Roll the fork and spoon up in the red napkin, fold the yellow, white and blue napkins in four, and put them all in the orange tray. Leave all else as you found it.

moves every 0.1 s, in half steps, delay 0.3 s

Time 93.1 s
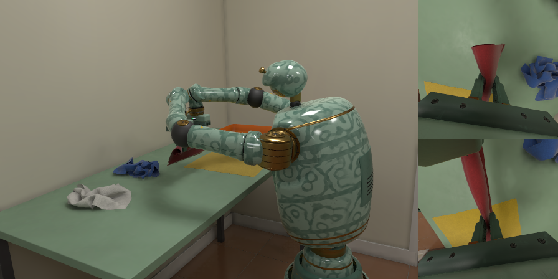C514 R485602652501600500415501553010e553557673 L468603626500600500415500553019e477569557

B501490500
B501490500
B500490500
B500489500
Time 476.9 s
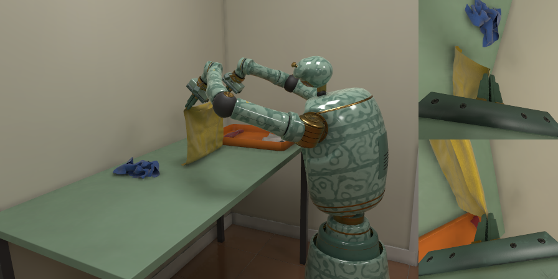C514 R518568734445576535436435541002e612552744 L477568669445576535436435541002e513551580

R558562464492500487500 L557562466492500487500
R555560465492500487500 L554560467492500487500
R551556466493500487500 L553558466493500487500
R550554468493500489500 L552554468493500489500
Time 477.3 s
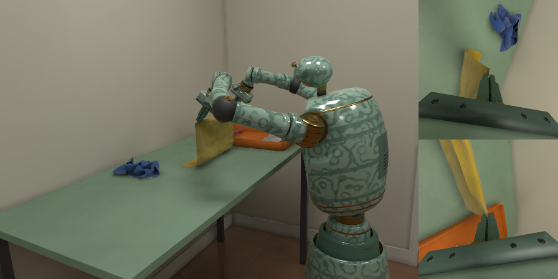C514 R531582727451582531431442544002e618554748 L489582661451582531431442544002e512554572

R550552468493500489500 L549552469491500489500
R549552469492500487500 L549552471492500487500
R547552471490500486500 L547552471492500485500
R546552468490500484500 L548554469492500485500
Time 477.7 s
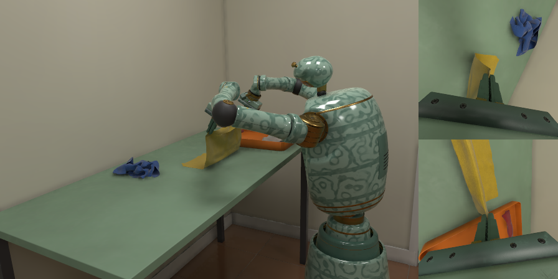C514 R541594720458587527427450547002e621557750 L500594654458587526427450547002e512556568

R548552469492500485500 L549552469492500487500
R548552469492500487500 L549552471490500486500
R549554469490500486500 L549552471490500484500
R552556468489500482500 L552556468489500482500
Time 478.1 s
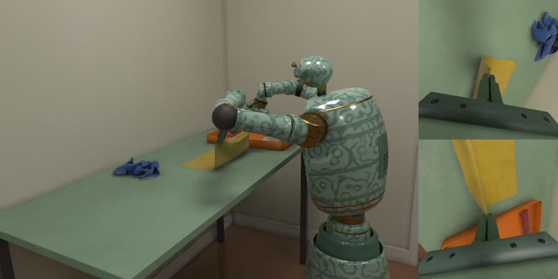C514 R552607713468592520422462550002e622559752 L511607647468592521422462549002e512559565

R553556466490500480500 L553558464487500481500
R553556466488500479500 L553556466488500479500
R550552468487500481500 L549550469488500479500
R544544474488500484500 L544542474489500482500
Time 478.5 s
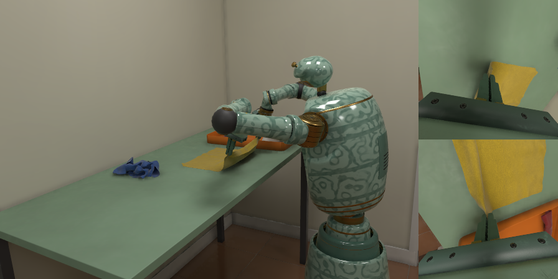C514 R562617707477596515419473552002e623563753 L520617641477596514419473551002e511563564

R536534478490500486500 L536536478492500487500
R529530480492500487500 L531530480492500487500
R524526484493500487500 L526524485493500487500
R521524488493500489500 L521522488493500489500
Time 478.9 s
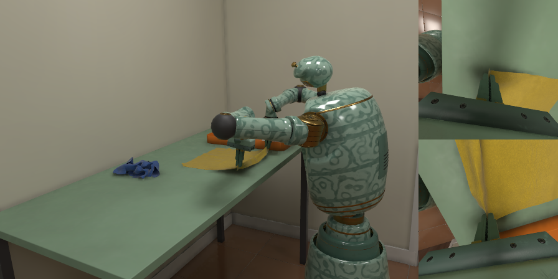C514 R571628701490599506416488553002e623568753 L530628635490599506416489553002e510567564

R516520488494500492510 L516520488494500492510
R516512490497500495508 L513512492497500495508
R513504492499500497506 L513504492499500497506
R513498493 L513500492
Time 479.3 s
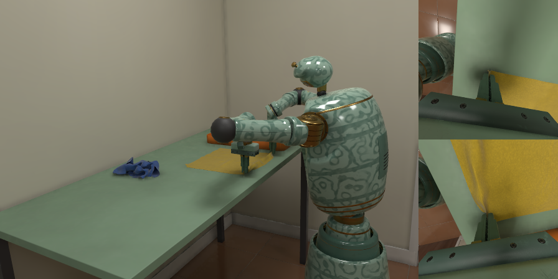C514 R576633698498600501416498554003e622571754 L535633632498600501415498553002e510570564

R513500493500500500509 L513500493500500500510
R511500493 L510500495
R509500492500500500509 L511500493500500500509
R508500496 L508500494
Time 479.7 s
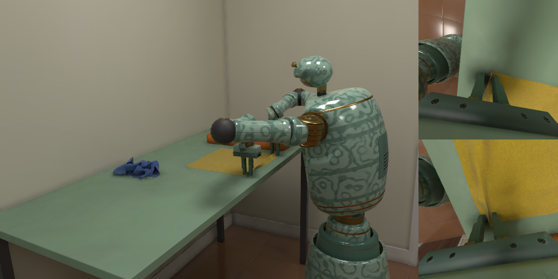C514 R579634696500600500416500554027e622571754 L537635630500600500415500553027e510570563

R505494497500500500504 L505496497500500500504
R503474499 L503476499
R500454500 L500454500
R492448506 L490446505
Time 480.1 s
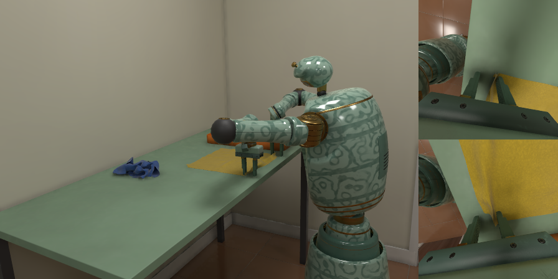C514 R581634695500600500416500554040e622570754 L539635629500600500415500553041e510570563

R479454514 L477452512
R462462526 L460460521
R449466534500500500503 L447464529
R441470540 L439468535
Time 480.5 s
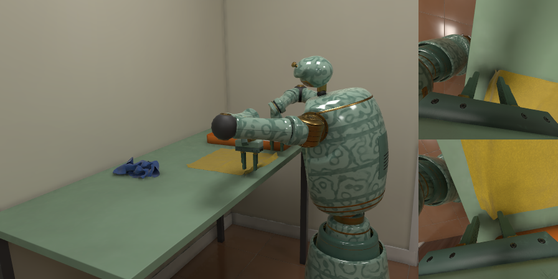C514 R580626696500600500416500554040e623564753 L538626630500600500415500553040e511564562

R436476543500500500500 L434474538
R432482544 L432480542
R430484543 L429484547
R425488546 L425488552
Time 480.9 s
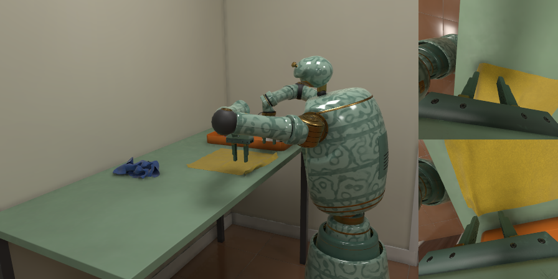C514 R567618704500600500416500554043e622562752 L524618637500600500415500553040e511561566

R425490546 L427490552
R451496531 L454494534
R482498511 L481498513
R500498500
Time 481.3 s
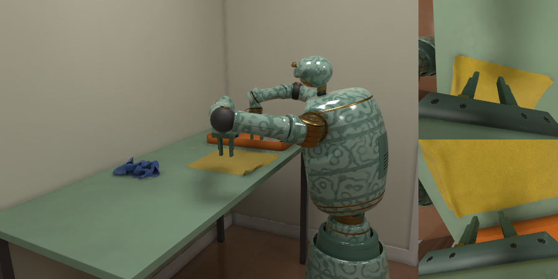C514 R553616713500600499416501554043e615563749 L511616646501600499415501553040e510561575

hold
R500504500 L502504501
R498522499 L499522502
R496538501500500500497 L498540506
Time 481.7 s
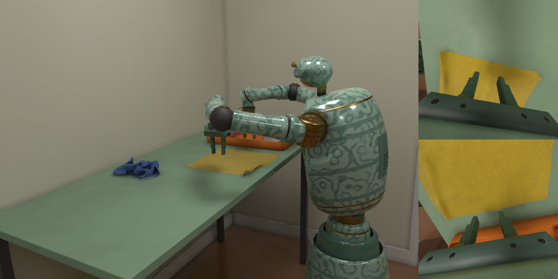C514 R549615715500600500416500554043e613563748 L507615649500600500415500553040e510562577

R496546501 L498548508
R496546501 L498546506
R500542500 L499542502
R500538500 L500540500
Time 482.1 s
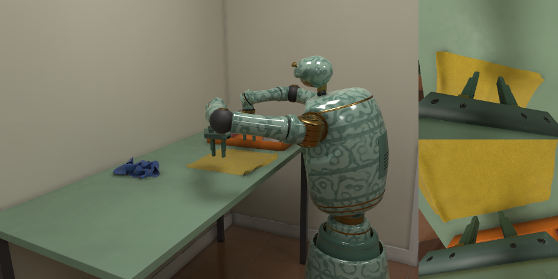C514 R548622716500600500416500554040e612567748 L506622651500600500415500553040e509566578

R500536500 L500536500
R500532500 L502532501
R502522501 L502522501
R503512499 L503514499
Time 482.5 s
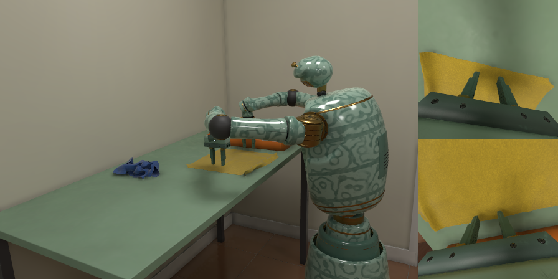C514 R547631716500600500416500554040e612573749 L506631651500600500415500553040e508571579

R501506498 L500506500
R501504498 L500504500
hold
hold
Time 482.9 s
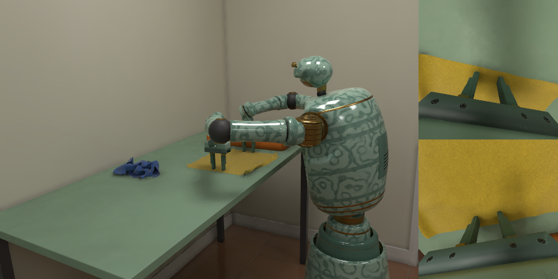C514 R547634716500600500416500554040e612575749 L506635651500600500415500553040e508573579

R500504500501500498495 L501502498500500500495
hold
hold
R503504499
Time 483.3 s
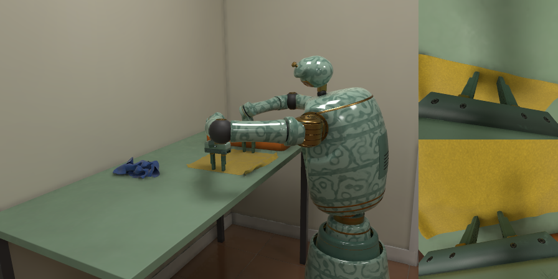C514 R547634716500600500416500554035e612575749 L506635651499600500415500553035e508573579

R503504499500500500495 L500502500501500498495
hold
hold
hold
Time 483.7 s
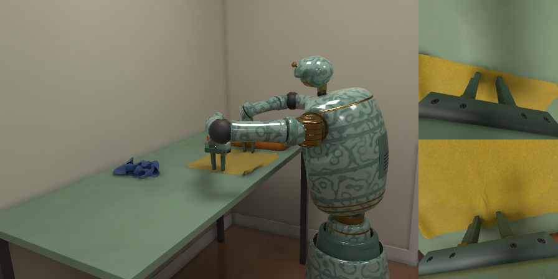C514 R547634716500600500416500554030e612575749 L506635651500600500415500553031e508574579

R500504500500500500494 L503502499498500499494
hold
hold
hold
R502504501500500500495 L500502500500500500495
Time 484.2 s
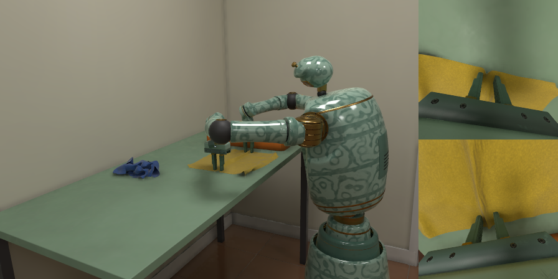C514 R547634716500600500416500554025e612575749 L506635651500600500415500553025e508573579

hold
hold
hold
R500504500500500500495 L501502498500500500495
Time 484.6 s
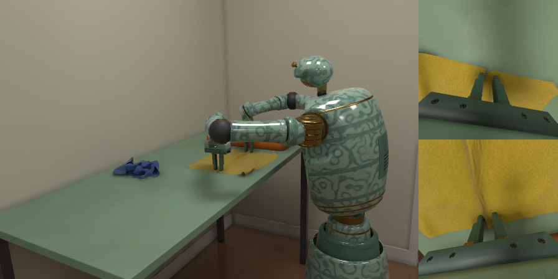C514 R547634716499600500416499554020e612575749 L506635651500600500415500553020e508573579

hold
hold
hold
R502504501501500498495 L500504500501500498495
hold
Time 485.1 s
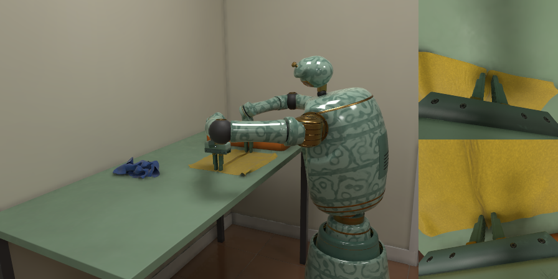C514 R547634716499600500416499554015e612575749 L506635651499600500415499553015e508574579

hold
hold
R500504500500500500497 L501504498498500499497
hold
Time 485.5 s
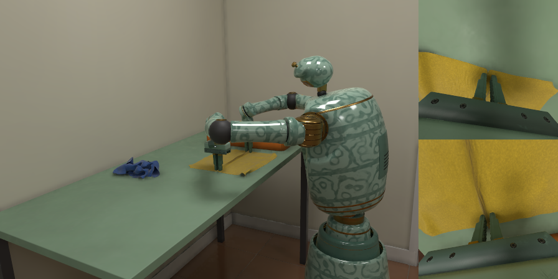C514 R547634716500600500416500554009e612575749 L506635651500600501415500553010e508574579

R500504500500500500505 L500504500500500500504
hold
R502504501500500500495 L501504498500500500495
hold
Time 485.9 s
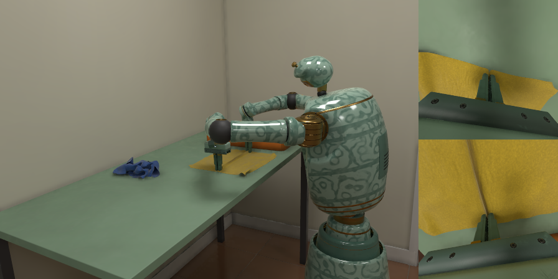C514 R547634716500600500416500554006e612575749 L506635651500600500415500553004e508574579

hold
R500504500
hold
hold
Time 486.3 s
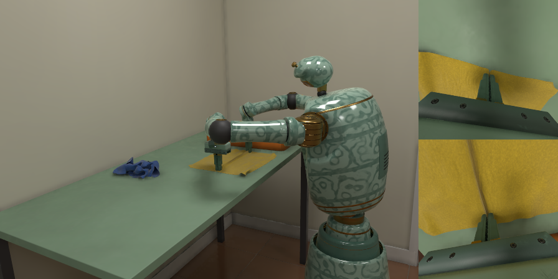C514 R547634716500600500416500554002e612575749 L506635651500600500416499553002e508574579

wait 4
R503484499 L503482499
R505460497 L505458497
R511436493 L513434493
R518424489 L521424488
R526418485 L526420483
R531418482 L529420480
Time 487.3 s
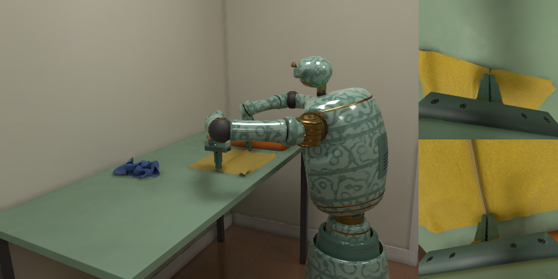C514 R548629715500600500416500554002e613570749 L507629651500600500416500554002e508569578

R532426479 L531426480
R532434479 L534432479
R532440479 L534440479
R534442477 L536444480
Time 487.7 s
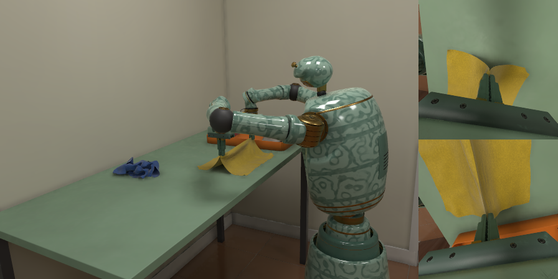C514 R553612712499600500416499554002e616559749 L512613647499600500415499553002e510559574

R536444478 L538446478
R539446477 L539444477
R542446473 L542446473
R544444472 L545444470
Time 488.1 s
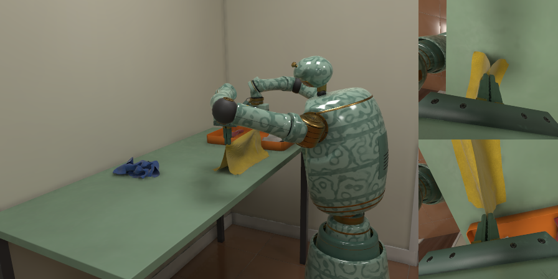C514 R560600708500600501416499554002e621550748 L519600643499600500415499553002e513550570

R548444469498500499500 L549444469
R548448469 L549448471e528456477
R531468480 L531468482e520470483
R511488493 L513488493
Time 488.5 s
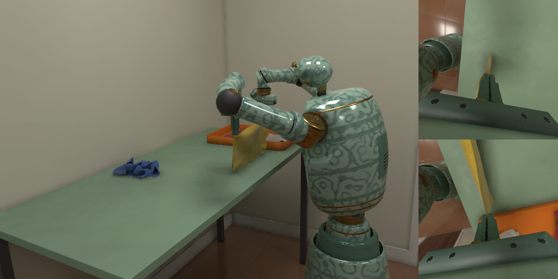C514 R569588702500600500416500554002e627541746 L528589637499600500415499553002e518542565

L500500500
hold
hold
hold
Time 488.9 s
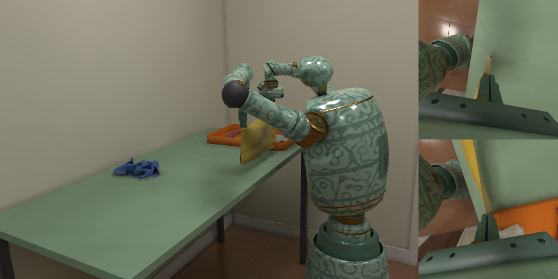C514 R574583699500600500416500554002e629538745 L533583634500600500415500553002e520538563

R502498501
hold
hold
hold
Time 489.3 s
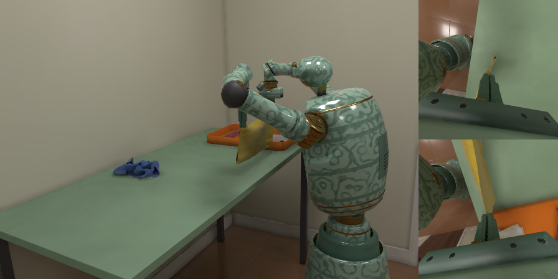C514 R574583699500600500416500554002e629538745 L533583634500600500415500553002e520538563

hold
hold
hold
hold
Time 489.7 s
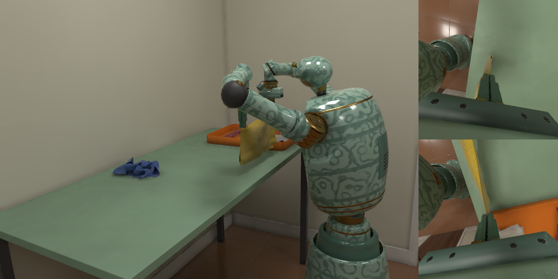C514 R574583699500600500416500554002e629538745 L533583634500600500415500553002e520538563

hold
hold
hold
hold
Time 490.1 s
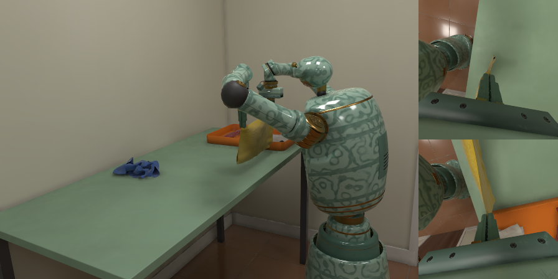C514 R574583699500600500416500554002e629538745 L533583634500600500415500553002e520538563

hold
hold
hold
hold
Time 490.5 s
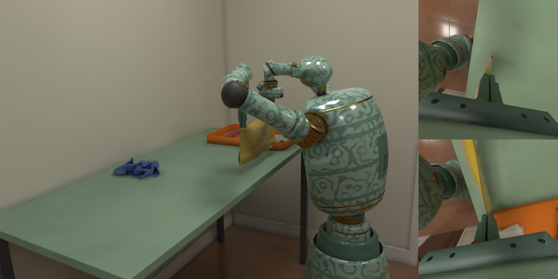C514 R574583699500600500416500554002e629538745 L533583634500600500415500553002e520538563

hold
hold
hold
hold
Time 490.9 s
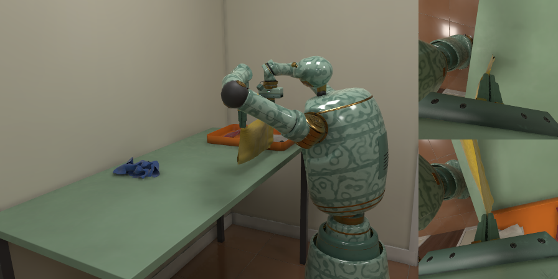C514 R574583699500600500416500554002e629538745 L533583634500600500415500553002e520538563

hold
hold
hold
hold
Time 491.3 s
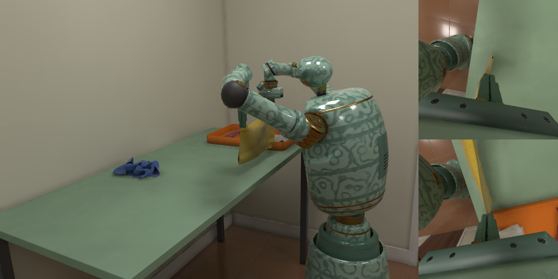C514 R574583699500600500416500554002e629538745 L533583634500600500415500553002e520538563

hold
hold
hold
hold
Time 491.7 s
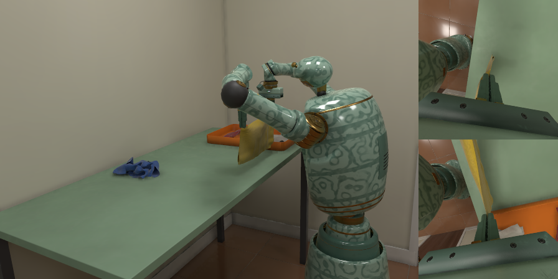C514 R574583699500600500416500554002e629538745 L533583634500600500415500553002e520538563

R487498508 L487498508
R471500518 L472498516
R458502527 L456500526
R447500534 L446502533
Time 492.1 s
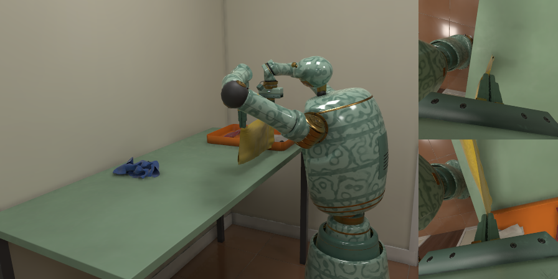C514 R573583699500600500416500554002e629538745 L532583635499600500415500553002e520539564

R437498541 L435500540
R427500546 L427500546
R421502551 L419500550
R418500554 L417500551
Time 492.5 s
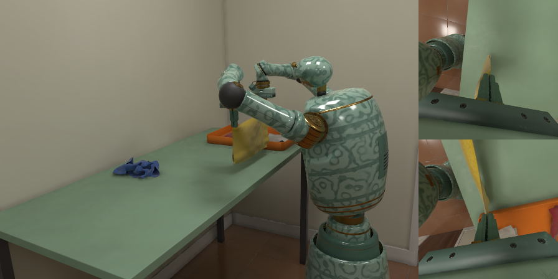C514 R562583706501600499416501554002e623540744 L521583642500600499415500553002e518540570

R421500553 L417498549
R426500548 L422498547
R434500542 L432498542
R442498536 L442500536
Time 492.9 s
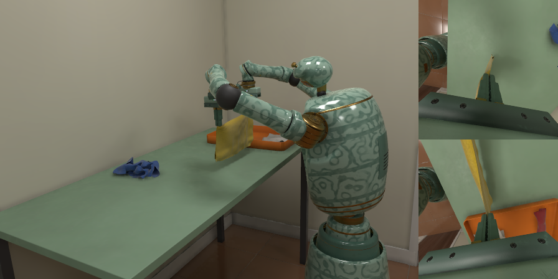C514 R545583717501600499416501554002e612544740 L504583652501600499415501553002e516543583

R453500529502500501500 L453500529
R463502524 L463500524
R471502518 L471502518
R479504512 L479506512
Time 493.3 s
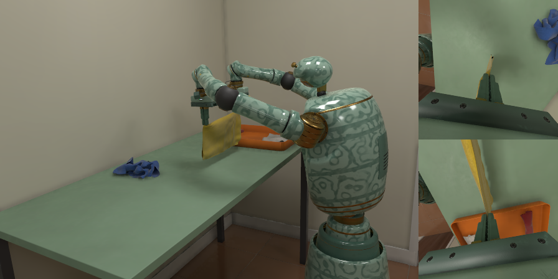C514 R532583726501600499416501554002e602547734 L490584661501600499415501553002e516546595

R490512505 L489510507
R500518500 L497516501
R504524499 L504526499
R505530497 L505532497
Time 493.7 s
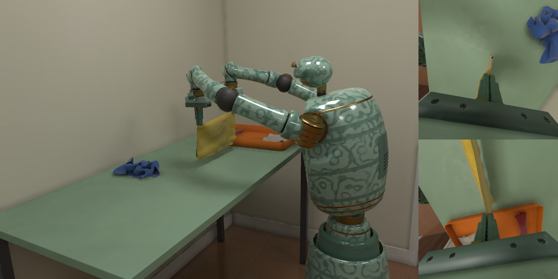C514 R528585728500600500416500554002e598549731 L486585663500600500415500553002e517548600

R511536493501500503500 L511536493503500503500
R516538488505500506500 L516538488505500506500
R528542484504500508500 L527540481505500506500
R536544478504500508500 L536544478505500506500
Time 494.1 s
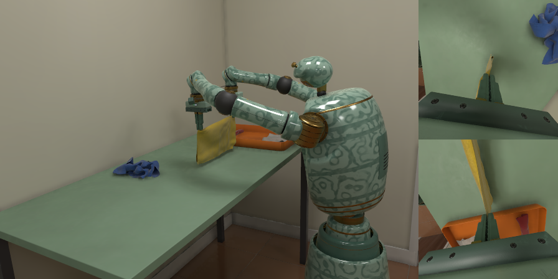C514 R529592727499600501416499554002e600552734 L488593663498600501415498553002e515551597

R539546475503500505500 L541548475503500505500
R540546473503500505500 L542548473503500505500
R542546473504500508500 L543546471504500508500
R544544474505498510500 L544544472506500508500
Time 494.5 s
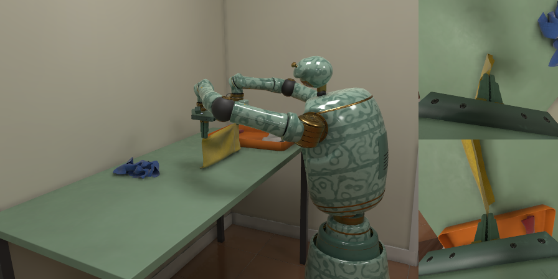C514 R536602723494600504416493554002e607557742 L495602658494600504416492553002e511556586

R544542472506498508500 L544544472506500508500
R545544470506500508500 L545544470504500508500
R548546469506500508500 L548546469505500510500
R549542469505500510500 L549544469505500510500
